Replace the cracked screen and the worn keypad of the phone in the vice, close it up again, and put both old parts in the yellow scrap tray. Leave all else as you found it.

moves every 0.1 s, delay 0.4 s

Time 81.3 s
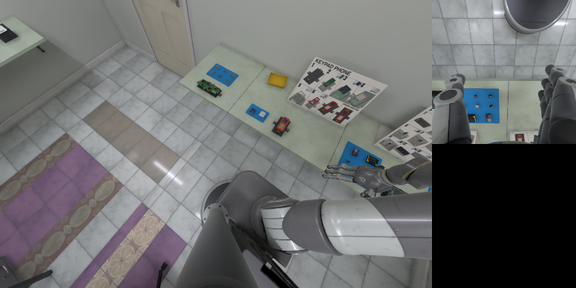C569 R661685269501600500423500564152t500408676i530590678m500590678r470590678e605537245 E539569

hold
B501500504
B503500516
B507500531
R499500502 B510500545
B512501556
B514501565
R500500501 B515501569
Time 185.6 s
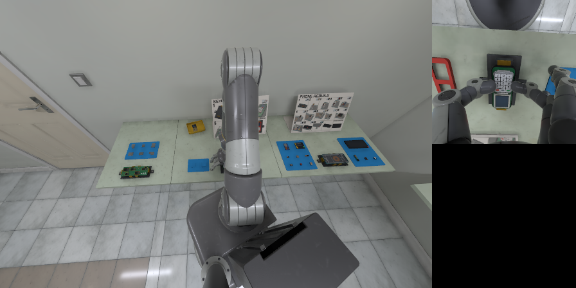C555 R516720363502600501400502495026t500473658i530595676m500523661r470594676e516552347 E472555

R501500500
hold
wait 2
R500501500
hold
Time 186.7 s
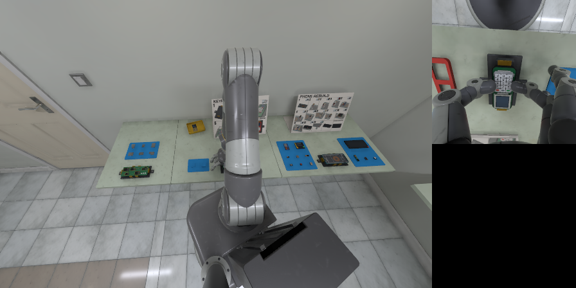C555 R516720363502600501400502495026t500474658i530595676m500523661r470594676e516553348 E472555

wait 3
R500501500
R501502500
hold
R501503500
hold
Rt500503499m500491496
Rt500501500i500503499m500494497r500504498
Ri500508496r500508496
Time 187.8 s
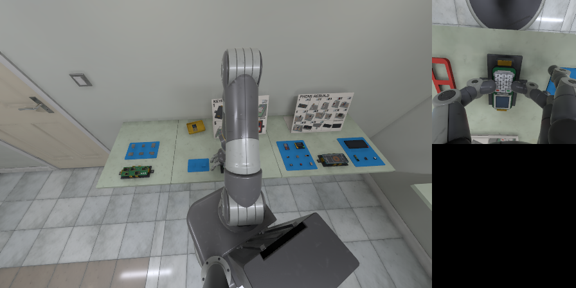C555 R516720363501600501400501495025t500475657i530595676m500523660r470594676e516553348 E472555

Ri500510495r500511495
Ri500506497m500495498r500506497
Rt500501500i500498501m500498500r500498501
R500501500t500499500i500493504m500501500r500492503
Rt500497500m500502500
Rt500496500i500496502m500504500r500496502
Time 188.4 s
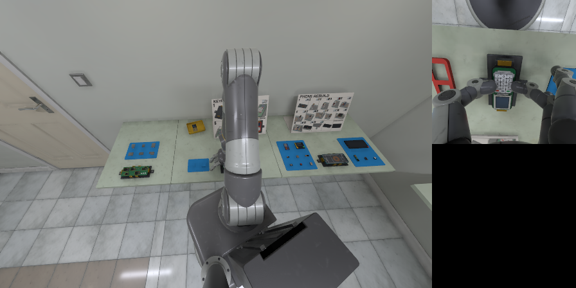C555 R516721363502600501400502495025t500474657i530601673m500523660r470601673e516553348 E472555

Rm500503500
hold
Rt500497501
hold
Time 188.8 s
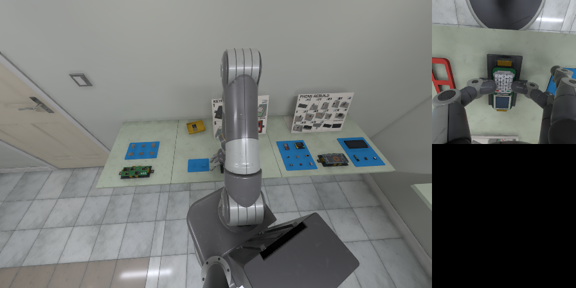C555 R516721363502600501400502495027t500474656i530597675m500524660r470596675e516553348 E472555

hold
R500499500
R500498500t500500501i500512494m500501500r500512494
R500497500i500517490r500520489
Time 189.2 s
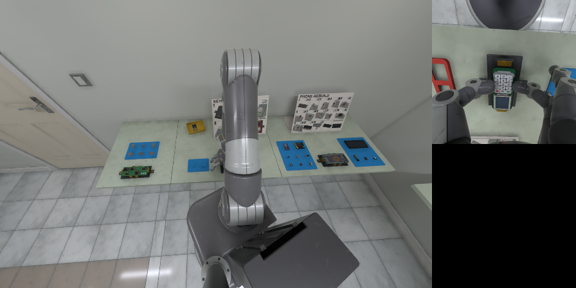C555 R516721363502600501400502495032t500471656i530596676m500526660r470596675e516553348 E472555

R501495500i500516490r500520488
R501494500i500515489r500516489
R501493500t500500501i500513490r500510492
R500492500r500507494
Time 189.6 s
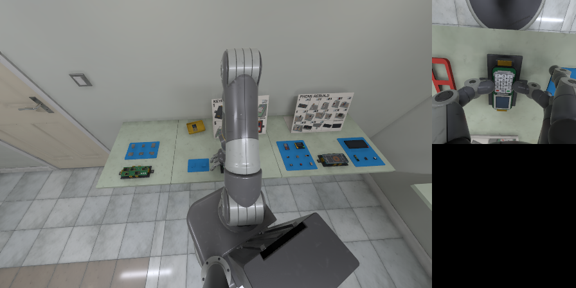C555 R516720363502600501400502495033t500470657i530598675m500527660r470598675e516553348 E472555

R500492500i500506495
R500493500r500504496
R499494500
Ri500501499
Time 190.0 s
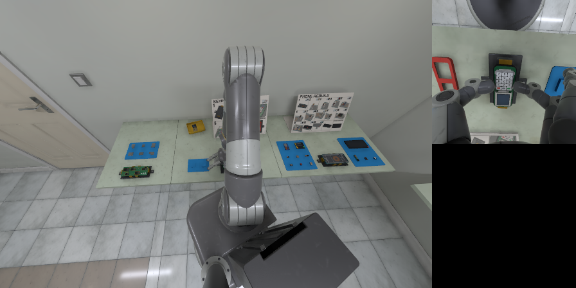C555 R517717363502600501400502495034t500470658i530620660m500527660r470622660e517550345 E472555

Rr500505496
R500500500
Rr500503497
hold
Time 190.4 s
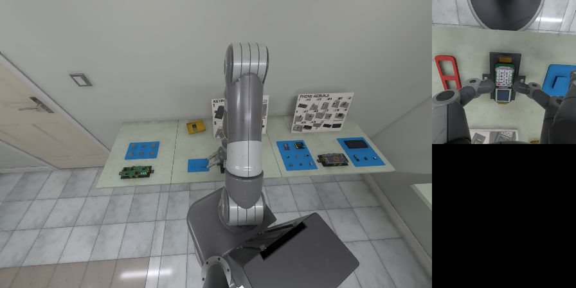C555 R516714363502600501400502495034t500470658i530624657m500527660r470622660e518548343 E472555

R501497500
R502492500
R506489502
R511488504
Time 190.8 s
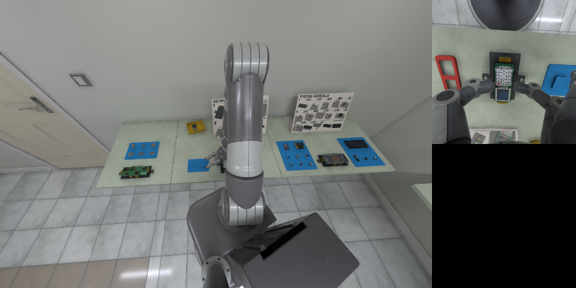C555 R516714363502600501400502495034t500470658i530624657m500527660r470625656e518548343 E472555

R519492505
R527497506
R532501505e524502499
R533502505500500501500
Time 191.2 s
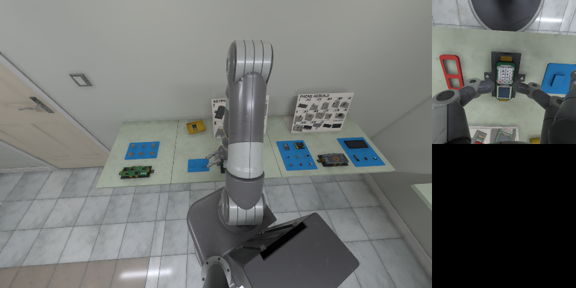C555 R518711364502600501400502495034t500470658i530624657m500527660r470625656e521544339 E472555

R532501506
R532500507
R530500506
R529501506500501500500
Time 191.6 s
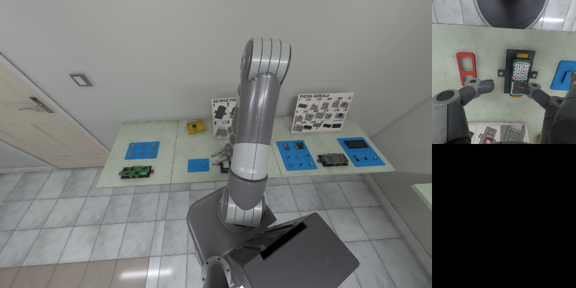C555 R530709366501600501400501495034t500470658i530624657m500527660r470625656e532545338 E472555

R525501504
R520501503
R515501501
R511500501
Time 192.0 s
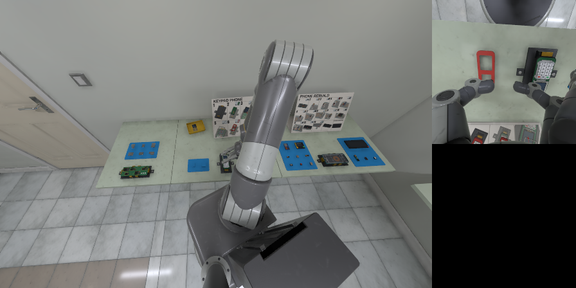C555 R544710368500600501400500495034t500470658i530624657m500527660r470625656e544546336 E472555

R506500501
R502500500
hold
hold
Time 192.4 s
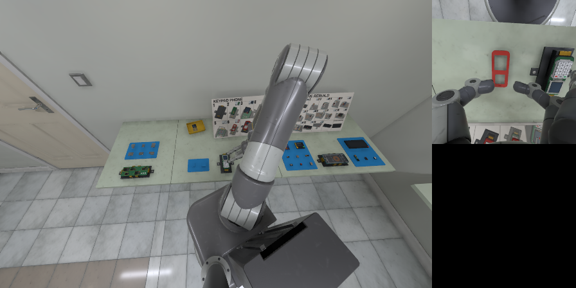C555 R552710369500600501400500496034t500470658i530624657m500527660r470625656e549547335 E472555

Rt500499501i500499501m500501501r500499501
Rt500489510i500493506m500510509r500492506
Rt500467520i500481514m500534519r500481514
Rt500451518i500472518m500552517r500472518
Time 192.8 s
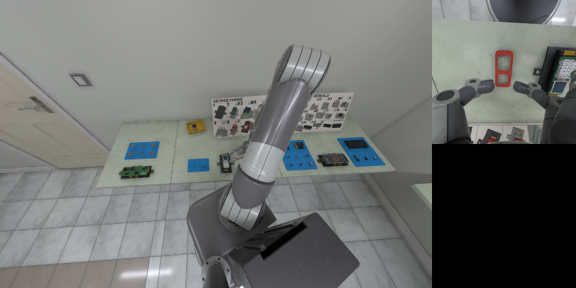C555 R553710370500600501400500496034t500470658i530624657m500527660r470625656e549547335 E472555

Rt500451509i500473516m500547509r500473516
Rt500466500i500482509
Rt500481497m500513498
Rt500491497m500507498
Rt500496499m500505499
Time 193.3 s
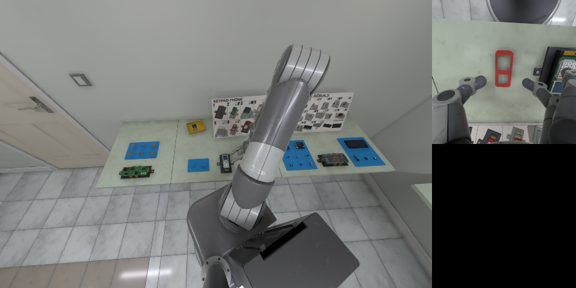C555 R553710370501600501400501496110t500435678i530604672m500568680r470604671e549547335 E472555

R500501500t500505499i500493500m500494499r500492500
R500502500t500512500i500487500m500488500r500487500
R500504500i500488500
R500507500t500510500i500489500m500489500r500490500
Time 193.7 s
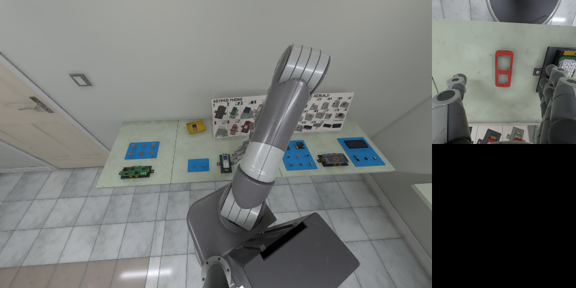C555 R553710370501600501400501496152t500409676i530591678m500589678r470591678e549547335 E472555

R500508500t500507500i500488500m500489500r500489500
R500509500t500507500i500488500m500489500r500489500
R500510500t500506500i500488500m500489500r500489500
R500510500t500507500i500488500m500489500r500489500
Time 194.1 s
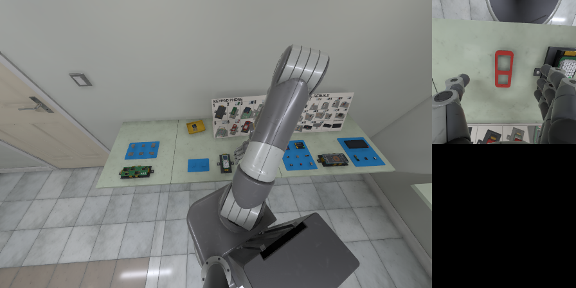C555 R553711370500600501400500496135t500419676i530578678m500578678r470578678e549549337 E472555

R500509501t500507499i500488500m500489500r500489500
R500510500t500508499i500488500m500489500r500489500
R500510500t500509499i500488500m500489500r500489500
R500509501t500510500i500488500m500488500r500489500
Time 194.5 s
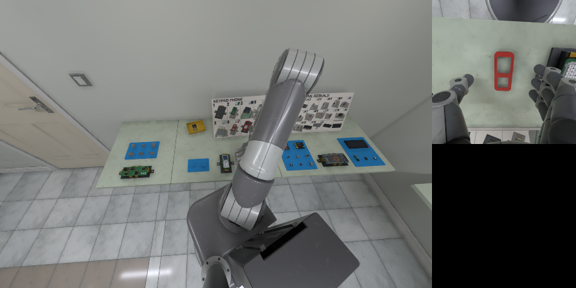C555 R553715370500600501400500496117t500426677i530566678m500566678r470567678e549551340 E472555

R500508501t500510500i500489500m500488500r500488500
R500506501t500511500i500495500m500495500r500490500
R500504500t500511500i500496500m500495500r500495500
Rt500511500r500497500
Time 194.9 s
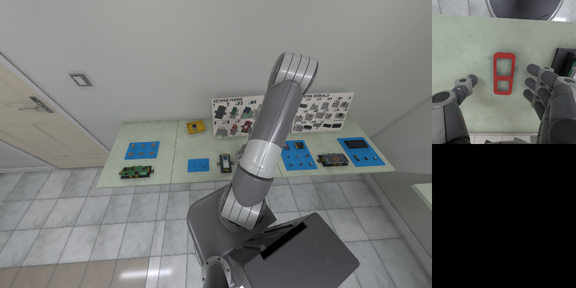C555 R553720370500600501400500496092t500436676i530550678m500551678r470552678e550555344 E472555

Rt500511500
Rt500502500i500497500m500497500r500497500
Rt500501500i500499500m500499500r500499500
R500501500t500505500i500498500m500497500r500497500
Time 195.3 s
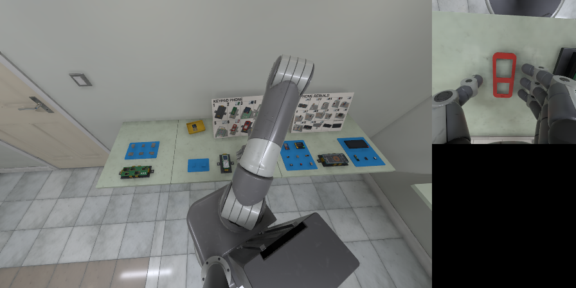C555 R553722370500600501400500496074t500446676i530542678m500543678r470542678e550557345 E472555

R500502500t500505500
R500503500t500505500
R500504499t500502500i500498500m500498500r500498500
R500504499t500502500i500499500m500500499r500500499
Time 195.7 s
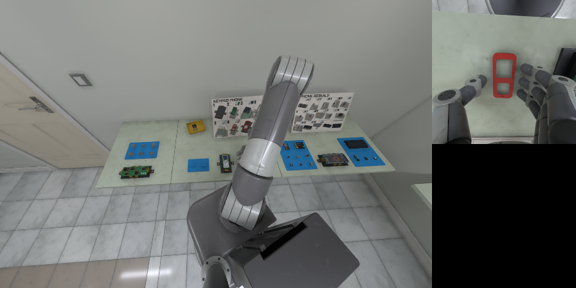C555 R553723370500600501400501496064t500453676i530540678m500540678r470540679e550557345 E472555

R500503500
R500503500
R501503500
R501503500
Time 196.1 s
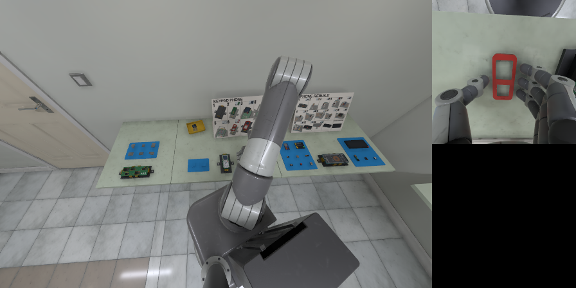C555 R553724370500600501400500496057t500458676i530538678m500538678r470538678e550558346 E472555

Rt500501500
hold
Rr500499501
hold
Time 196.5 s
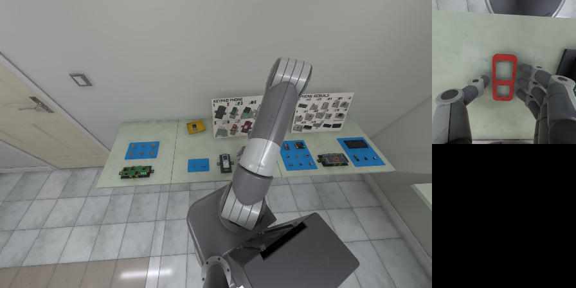C555 R553725370500600500400500496057t500459676i530539678m500539678r470539678e550559347 E472555

hold
Rt500505499i500495500m500496500r500495500
Rt500505500
Rt500505500
Rt500505500i500495500m500496500r500495500
Rt500505500i500495500m500496500r500495500
Rt500505500r500495500
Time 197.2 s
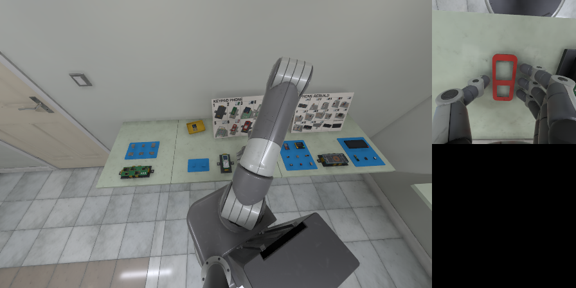C555 R553725370500600501400500496054t500460676i530538678m500537678r470538678e551559346 E472555

Rt500505500i500495500m500496500r500495500
Rt500505500i500495500m500496500r500495500
R500502500t500499500i500495500m500501500r500495500
Ri500495500r500501500
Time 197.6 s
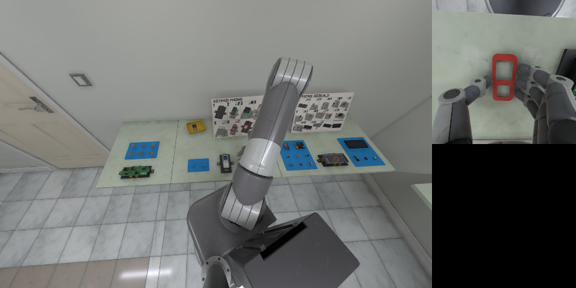C555 R553725370500600501400500496045t500465676i530535678m500533678r470534678e550559347 E472555

R500501500t500504499i500499500m500499500r500499500
Rt500507499m500497500r500499500
hold
Rr500497500
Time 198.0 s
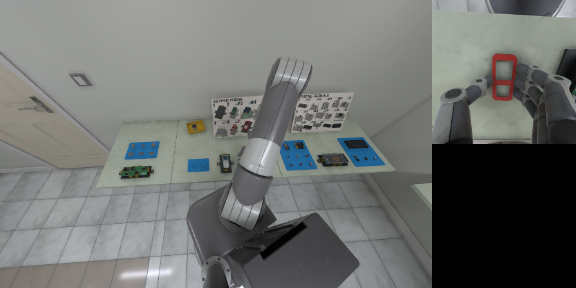C555 R553724370500600501400500496043t500465676i530531678m500532678r470531678e550559347 E472555

Ri500498499r500496499
Ri500497499m500497499
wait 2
R499500500
R499499500
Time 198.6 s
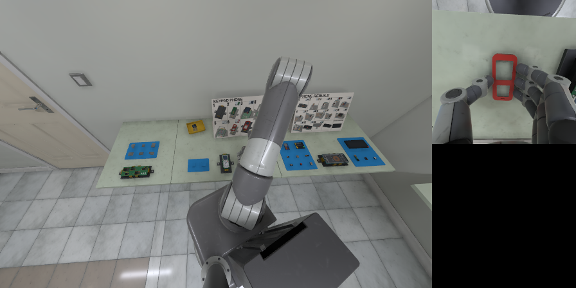C555 R553724370500600501400500496041t500467676i530531678m500531678r470531678e550559346 E472555

R500498500
R500498500
R500499500
R500499500t500505499m500497500
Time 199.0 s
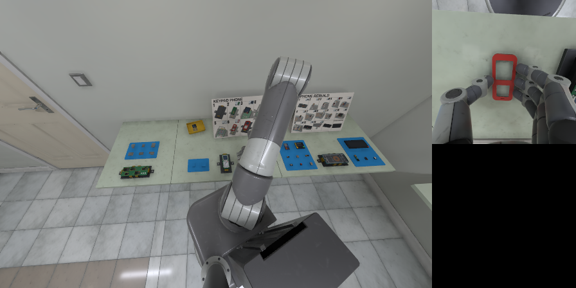C555 R553724370501600501400501496041t500467676i530531678m500531678r470531678e550558346 E472555

R500498500i500498500m500498500
R500497500m500498500
Rt500503499i500498500m500498500r500497500
Rt500503499i500497500m500497500r500497500
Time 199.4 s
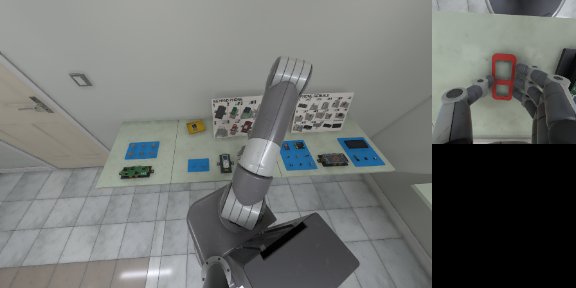C555 R553724370501600501400501496038t500469676i530530678m500530677r470530678e550558346 E472555

Rt500501501i500498501m500498501r500498501
Rt500502502i500496501m500496501r500496501
Rt500502501i500496500m500496500r500496500
Rt500504500i500495500m500495500r500495500
